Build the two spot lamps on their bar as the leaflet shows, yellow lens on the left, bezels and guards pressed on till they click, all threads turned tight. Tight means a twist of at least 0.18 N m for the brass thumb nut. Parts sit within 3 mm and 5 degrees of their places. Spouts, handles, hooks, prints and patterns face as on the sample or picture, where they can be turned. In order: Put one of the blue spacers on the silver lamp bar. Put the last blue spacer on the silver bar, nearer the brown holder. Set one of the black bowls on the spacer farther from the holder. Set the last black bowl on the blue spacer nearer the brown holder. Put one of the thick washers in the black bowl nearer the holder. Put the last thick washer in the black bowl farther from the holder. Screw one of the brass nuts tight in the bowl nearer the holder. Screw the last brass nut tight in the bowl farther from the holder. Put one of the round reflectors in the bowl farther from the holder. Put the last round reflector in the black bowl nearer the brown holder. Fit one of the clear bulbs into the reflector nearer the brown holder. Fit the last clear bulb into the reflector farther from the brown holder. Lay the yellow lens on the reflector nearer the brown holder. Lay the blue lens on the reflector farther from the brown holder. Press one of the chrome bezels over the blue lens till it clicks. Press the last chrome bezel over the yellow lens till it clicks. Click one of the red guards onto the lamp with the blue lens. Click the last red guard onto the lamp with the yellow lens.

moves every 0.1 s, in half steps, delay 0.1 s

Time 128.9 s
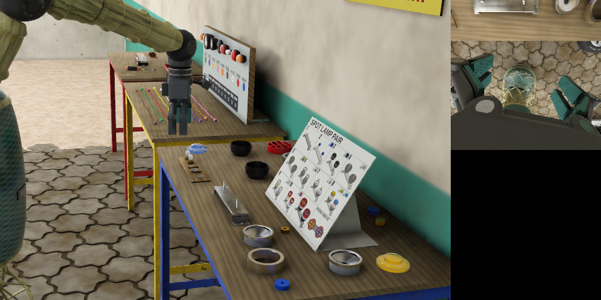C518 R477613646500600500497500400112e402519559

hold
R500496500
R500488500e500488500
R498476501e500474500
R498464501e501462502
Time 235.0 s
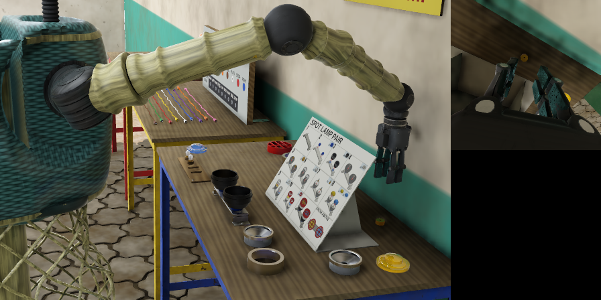C518 R629649654499600500543500410041e541537590

R497600502
R497580502
R497554502
R497534504
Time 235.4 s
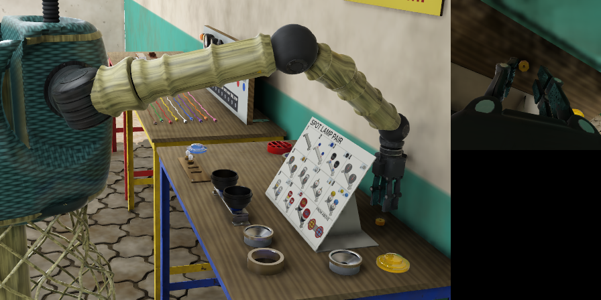C518 R629670654500600500543500410041e545548593

R498514501
hold
hold
hold
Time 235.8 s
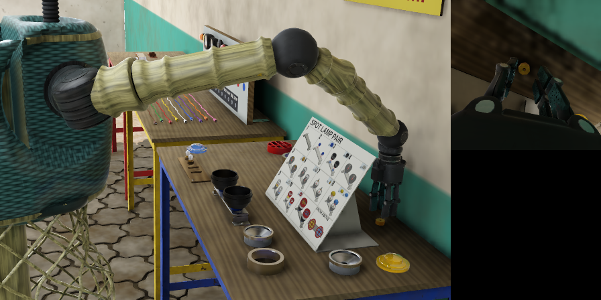C518 R629673654500600500543500410041e546551594

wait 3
R499498503
hold
hold
R498500501
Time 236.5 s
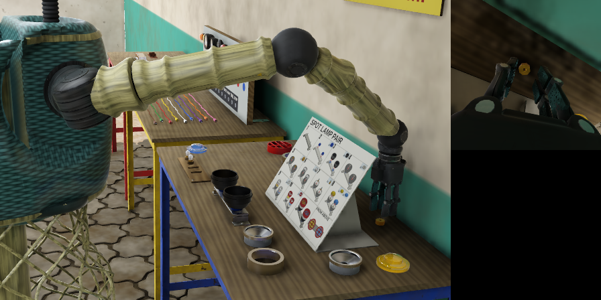C518 R629672655500600500543500410041e546551595

hold
R496506500
R495516503500498500500
R495526503
R497532502
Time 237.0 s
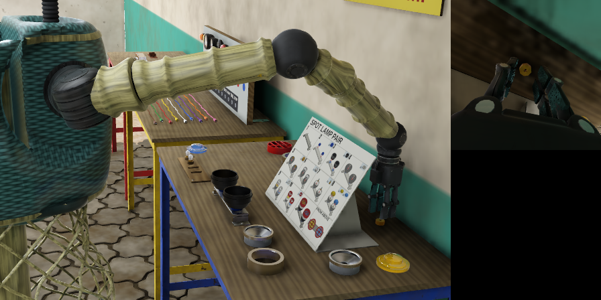C518 R628675655500600500544500410041e546551595

R498528501
R498522501
R498512501e503512498
R498504501
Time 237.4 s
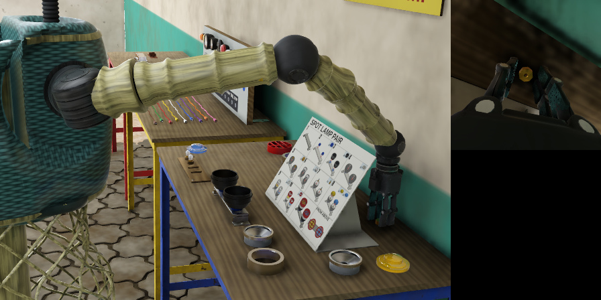C518 R628681655500600500544500410041e547555596

hold
hold
R498500501500500500478
hold
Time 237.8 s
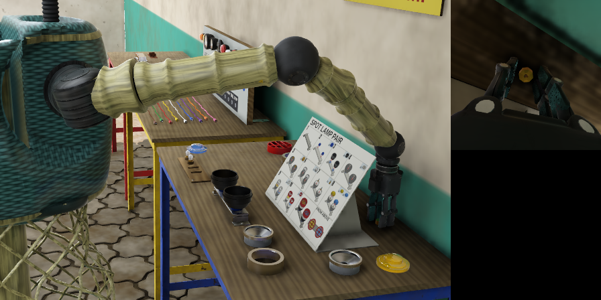C518 R628681655500600500544500410041e547556596

hold
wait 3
R500498500500500500496
hold
R498498501
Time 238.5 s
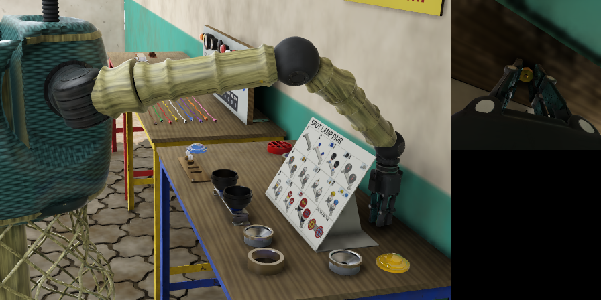C518 R628681655500600500544500410022e547556596

hold
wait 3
R500478500
R500454500
R498422501
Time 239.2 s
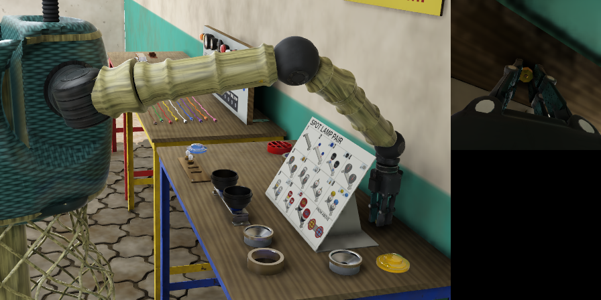C518 R628680655500600500544500410022e547555595

R498398501e483444482
R498380501e477436476
R498376501498500501500e477438479
R501372502e475438484
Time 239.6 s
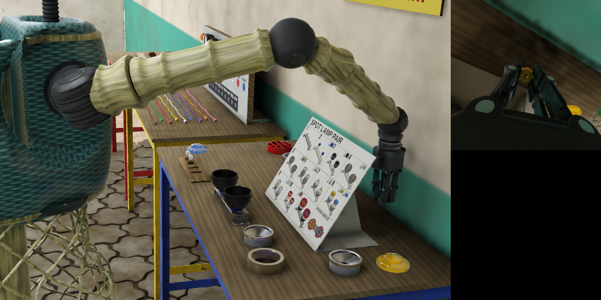C518 R628660655500600501544500410022e544543591

R498372501e473440485
R492376502e472442483
R485384502498498501500e471446482
R473402501500488500500
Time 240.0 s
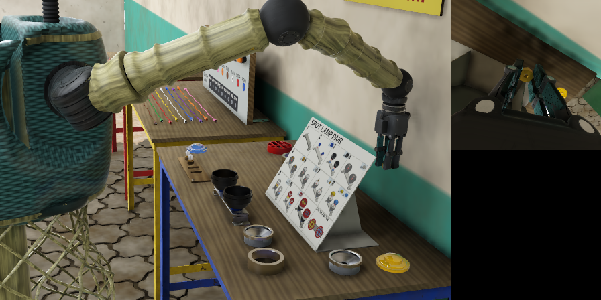C518 R627633655500600500544500410022e538530587

R460424502500474500500
R448444501498454501500
R442456502498440501500
R437468503500434500500e481488449
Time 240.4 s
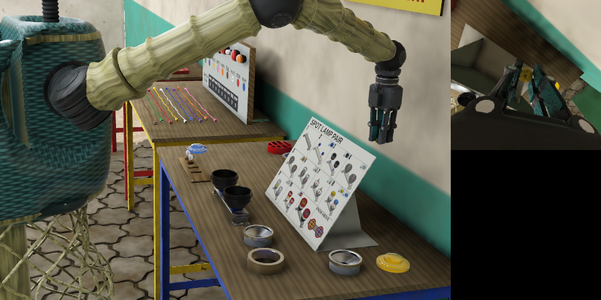C518 R620616655501600500560500420022e532520581

R433474503500432500500e482494443
R430482502500430500500e484496447
R428490501498432501500e485500453
R428498501498432501500
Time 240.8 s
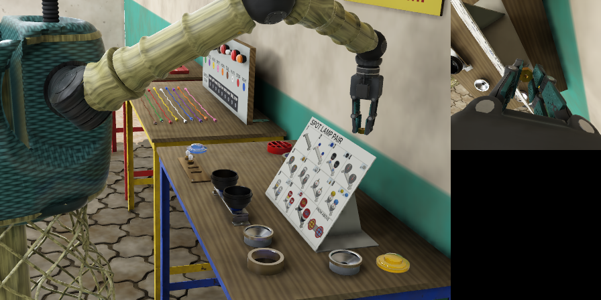C518 R606610656501600500591499460022e527517570

R429504503499432503500
R429510503501432502500
R430518502500432500500e496518459
R430522502500432500500e499524462
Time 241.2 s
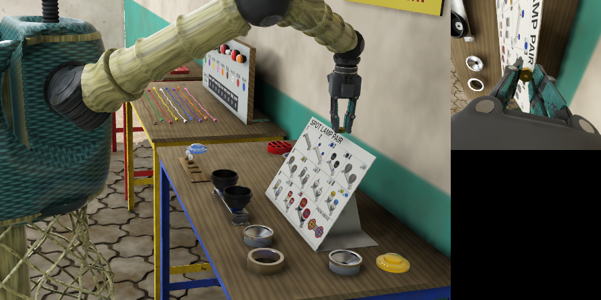C518 R590611656501600500600499510022e524518561

R432524501498432501500e499522469
R435528502498432501500e501522472
R436530504500432500500
R437534503501432502500
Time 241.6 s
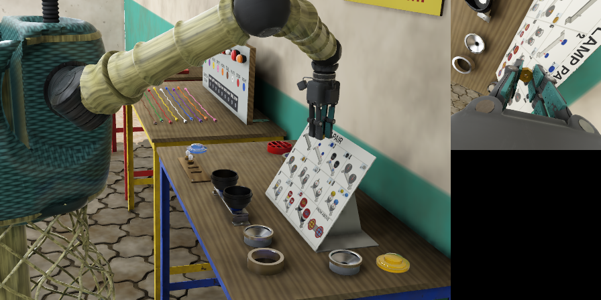C518 R576617656501600500582500557022e524523553

R438536500501432502500
R439538502500434500500e505528481
R440540503500434500500e507528484
R442540502498432501500e508526489
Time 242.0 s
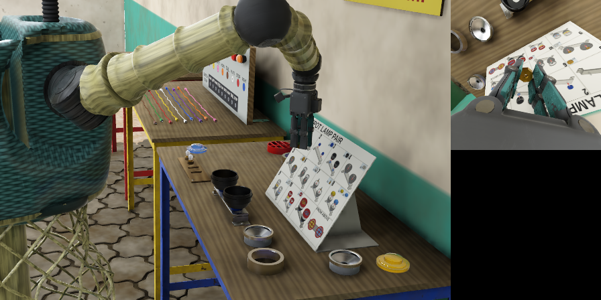C518 R562625657500600500544499590022e524528549

R441540501500432500500e507526492
R439540502500432500500e507522492
R439540502500432500500e507520496
R441540501500432500500e508520498
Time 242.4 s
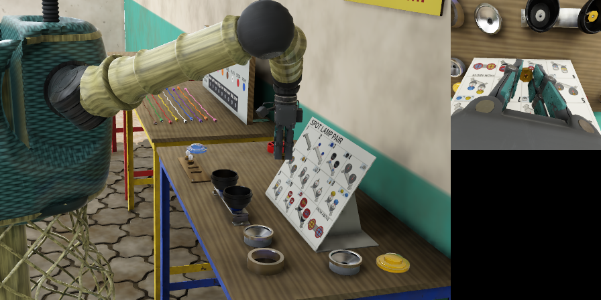C518 R550634657500600500494500600022e526533547

R442540502500432500500e509520500
R441538501500432500500e509520504
R441538501500432500500e510518506
R442540502500432500500e512518509
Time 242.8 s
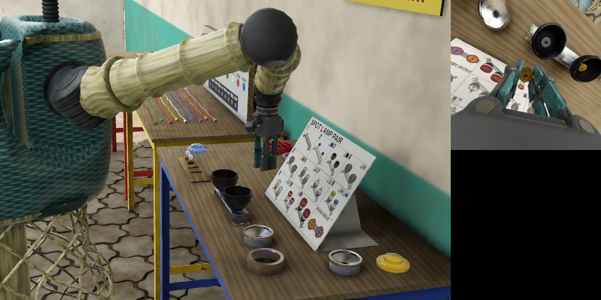C518 R537643657500600500446500584022e528537547

R442542502500434500500e513516516
R444544502500446500500e514516517
R451544502500460500500e515516519
R464538502500478500500
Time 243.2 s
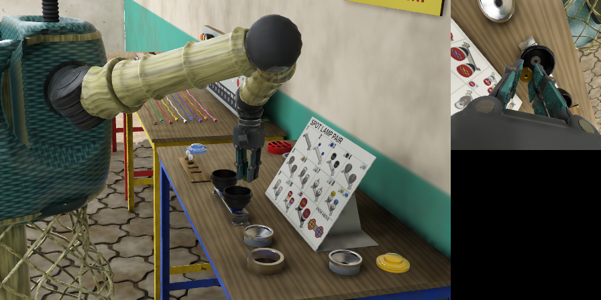C518 R525652658500600500413500550022e531540550

R480528502
R491514500
R497506499
hold
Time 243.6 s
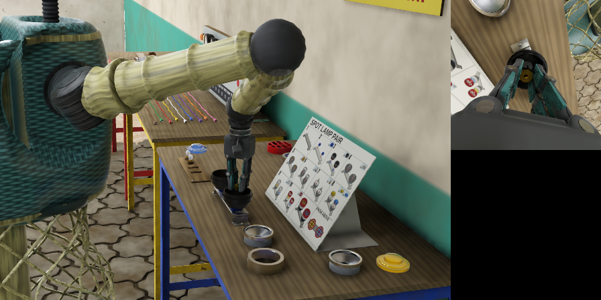C518 R520658658500600500409500541022e533542553

hold
R499512503
R497528506
R498534508
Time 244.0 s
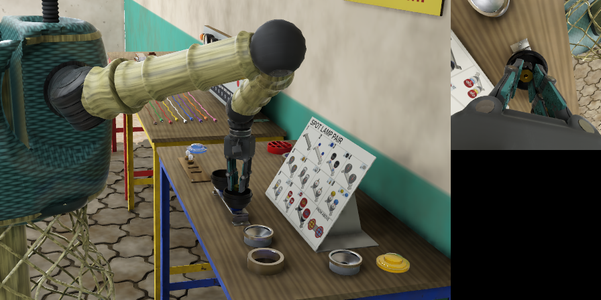C518 R520659658500600500409500542022e533543554

R499532507e513518516
R499526503
R498518501
R498514501
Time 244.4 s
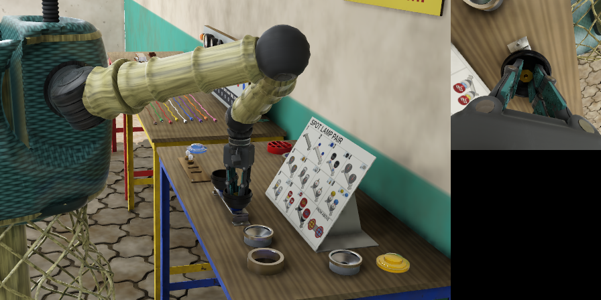C518 R520667659500600500409500542022e536546557

R499510503
R498506501
hold
R500500500501500502500
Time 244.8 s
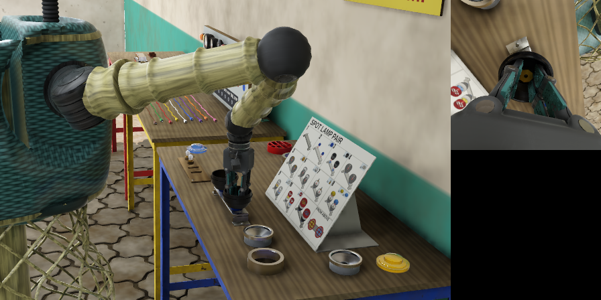C518 R520669659500600500409500542022e537546559

hold
hold
hold
hold
R498500501500524500500
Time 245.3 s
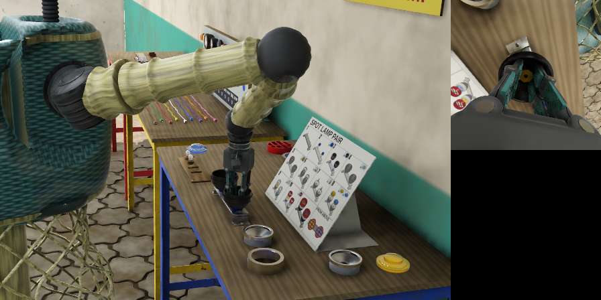C518 R520669659500600500409500542022e537547558

R500500500500552500500e501506497
R500498500501578502500
R500498500501594502500e500510491
R501498502501602502500
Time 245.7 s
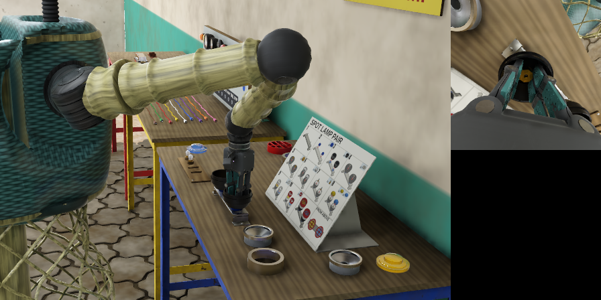C518 R520669659500600500435500576022e537547558

R501498502501604502500e501510493
R501498502501604502500
R503498501501604502500e500510491
R503498501501602502500
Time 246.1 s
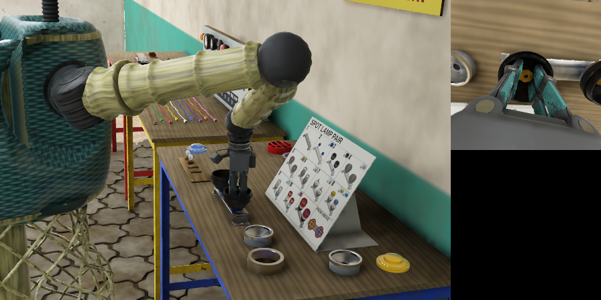C518 R520669659500600500506500600022e537549557

R503498501501602502500e499510489
R503498501500604500500
R503498501500604500500e501510493
R504498503500604500500
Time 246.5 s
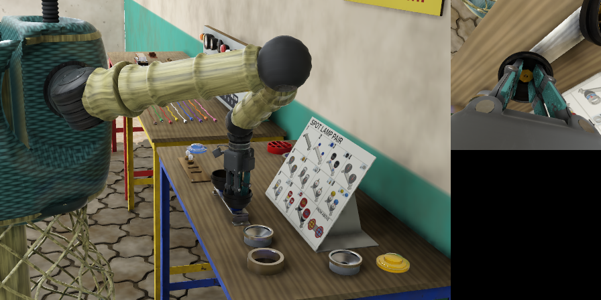C518 R520669659500600500574500568022e537551556

R505498502503604501500e498510492
R505496502503604501500
R505496502500596500500e501510493
R505496502500570500500
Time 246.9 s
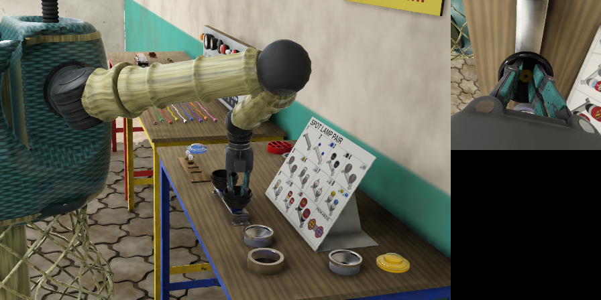C518 R520669659500600501600500498022e537553554

R505496502500546500500
R505496502500536500500
R505496502500534500500
R505496502502534499500
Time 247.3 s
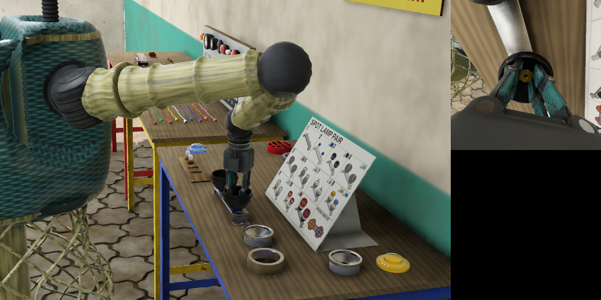C518 R520669659500600500593500463022e537554554

R505496502502534499500e498506492
R505496502500544500500
R505496502500570500500e500506496
R508496502500592500500
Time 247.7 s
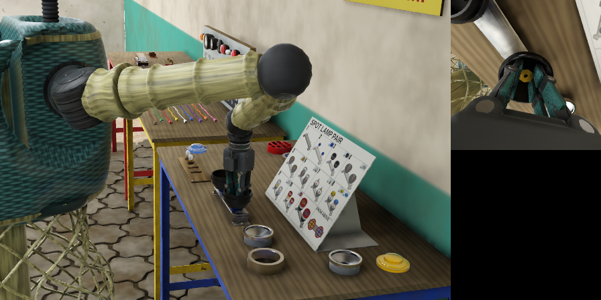C518 R520669659500600500577500436022e537555554

R507496501502602499500e498508497
R507496501502604499500
R507496501502604499500e498510492
R508496502500604500500
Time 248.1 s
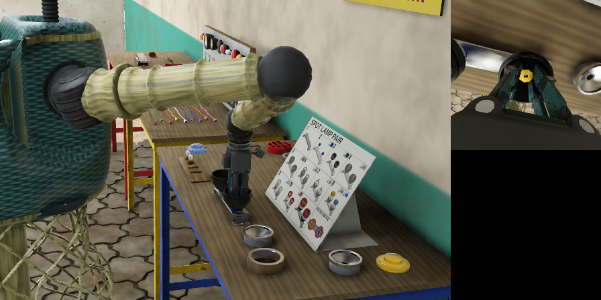C518 R520669659499600500512500401022e537556553

R508496502500604500500e500510496
R508496502502602499500
R507496501502600499500e497508495
R507496501501584497500
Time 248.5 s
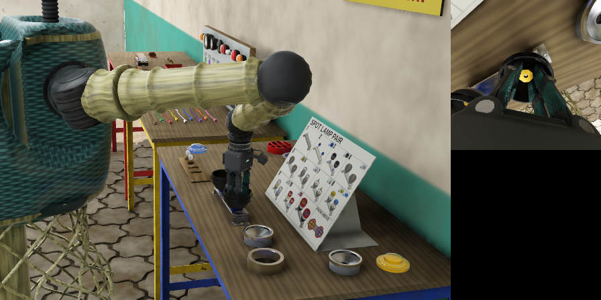C518 R520669659499600500440499420022e537558552

R507496501499562498500e500506496
R508496502499534498500
hold
hold
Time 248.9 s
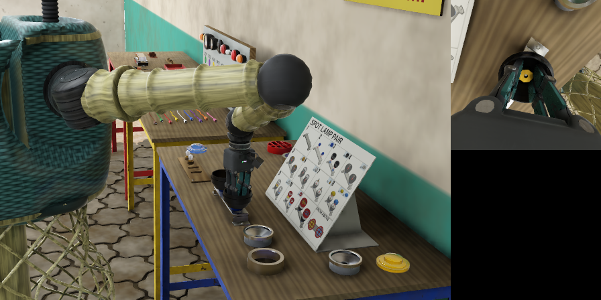C518 R520669659499600499414499448022e537560552

R507494501501498497510
R505492502501488497507
R500490500499470498500
R498494501499438498500
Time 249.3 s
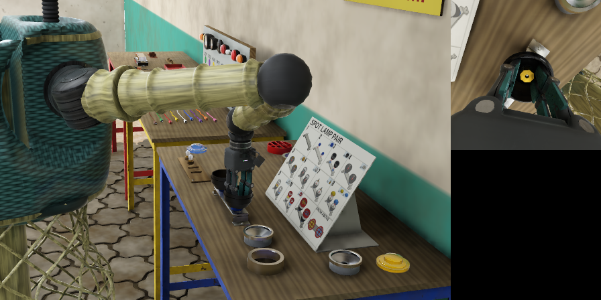C518 R520668659500600500418500443030e537559551

R499496503499410498500e500494504
R501498502499398498500
R503498501499394498500e500494500
R503498501499394498500
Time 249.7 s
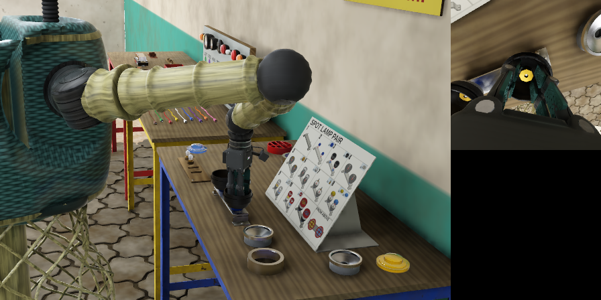C518 R521668659500600500469500405029e537557552

R500500500499394498500e499492503
R498500501499394498500
R498498501499396498500e499494503
R500498500499396498500
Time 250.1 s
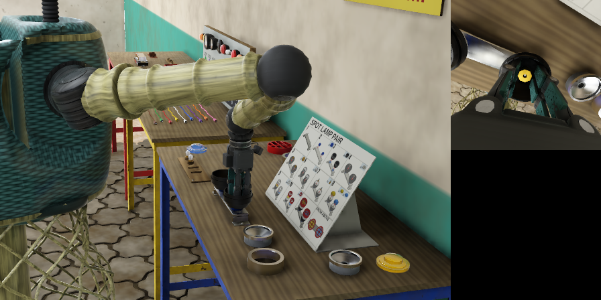C518 R521668659500600500546500411029e537555553

R500500500499394498500e499496503
R500500500499394498500
R500500500499396498500e499494503
R500500500499396498500e499496503
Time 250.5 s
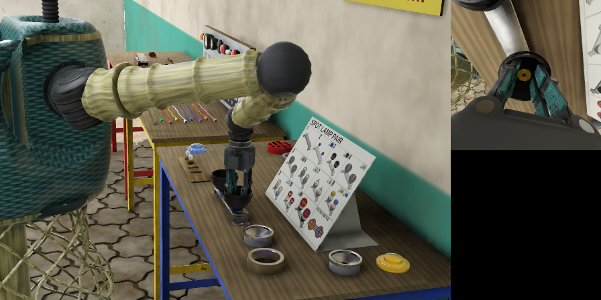C518 R520668659500600500595500469030e537554553

R500500500499394498500
R500500500499394498500e500492504
R498498501499394498500
R500500500499394498500e500494500
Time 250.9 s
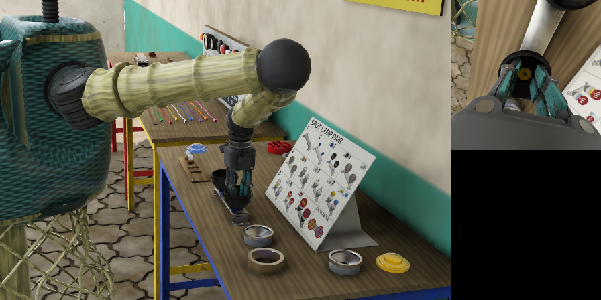C518 R520668659500600501589500545029e537552554

R499500498499394498500
R499500498499396498500e499496503
R498500501499396498500
R498500501499394498500e500494504
